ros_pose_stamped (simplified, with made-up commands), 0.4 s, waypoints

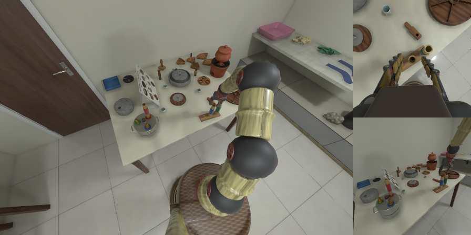R 676 -220 999, 34 -11 -93, -32 -95 0, 58. Camera 48 181 1826, 53 -6 -85, -11 -99 0
pose: {position: {x: 0.6758, y: -0.2198, z: 0.9994}, orientation: {x: 0.970, y: -0.158, z: 0.181, w: 0.030}}
gripper: {position: 0.0580}

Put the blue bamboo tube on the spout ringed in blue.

pose: {position: {x: 0.6761, y: -0.2201, z: 0.9420}, orientation: {x: 0.971, y: -0.157, z: 0.180, w: 0.029}}
gripper: {position: 0.0507}
